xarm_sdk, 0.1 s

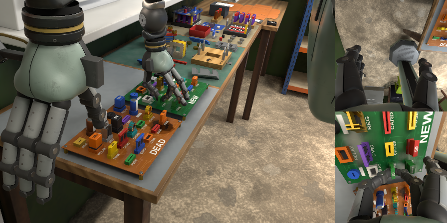R 469 -258 26, -16 1 -99, -99 4 16, 0, tips 0 -6 142, 23 78 145, 0 10 146, -23 87 141. L 398 270 216, 0 0 -100, 0 -100 0, 126, tips 0 76 145, 23 -74 147, 0 -74 147, -23 -74 147. Base. Camera 179 535 471, 27 -82 -51, -93 -36 8
right.set_servo_cartesian([469.4, -258.4, 26.1, 170.9, 0.1, -92.1])
right.set_gripper_position(0)
right.move_thumb(0.0, -6.3, 141.9)
right.move_index(23.0, 77.7, 144.9)
right.move_middle(0.0, 10.4, 145.8)
right.move_ring(-23.0, 86.9, 141.4)
left.set_servo_cartesian([397.9, 270.0, 215.6, 179.9, 0.1, 0.0])
left.set_gripper_position(850)
left.move_thumb(0.0, 75.7, 144.9)
left.move_index(23.0, -74.0, 146.6)
left.move_middle(0.0, -74.0, 146.6)
left.move_ring(-23.0, -74.0, 146.6)
base.move(0.0, 0.0, 0.0)

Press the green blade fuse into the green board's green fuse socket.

right.set_servo_cartesian([469.7, -257.7, 24.4, 171.1, 0.2, -92.1])
right.move_thumb(0.0, 21.2, 123.8)
right.move_index(23.0, 78.4, 144.7)
right.move_middle(0.0, -37.4, 107.5)
right.move_ring(-23.0, 88.6, 140.2)
left.set_servo_cartesian([399.4, 269.4, 215.7, 180.0, 0.1, 0.0])
base.move(0.2, 0.1, 0.0)
